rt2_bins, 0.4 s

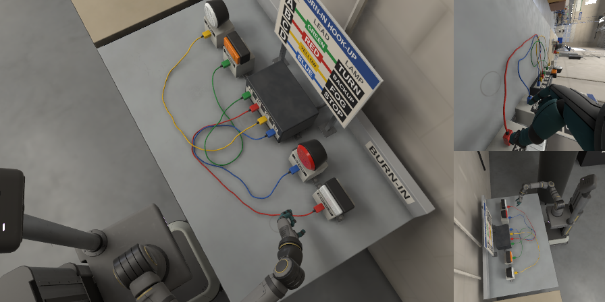R 541 -117 98, 70 1 -72, -3 100 -1, 40, tips 13 4 105, 13 75 105, 5 37 62. Base. Camera 283 -150 1255, 15 28 -95, 87 -49 0

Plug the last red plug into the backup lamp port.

0 87 128 134 128 128 128 126 128 128 128 128 128 128 128 128 128 128 128 128
